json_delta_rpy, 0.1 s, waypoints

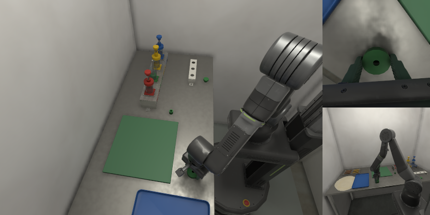R 355 263 15, 0 0 -100, 78 -63 0, 52. Base. Camera 433 556 824, 12 -61 -78, -99 -17 -2

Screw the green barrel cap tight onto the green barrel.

{"arm": {"position": {"x": 3.0, "y": -4.3, "z": 23.8}, "rotation": {"roll": 0.0, "pitch": -0.3, "yaw": -0.4}, "grip": 0.39}, "base": {"forward": 0.2, "left": 0.1, "turn_left": 0.0}}
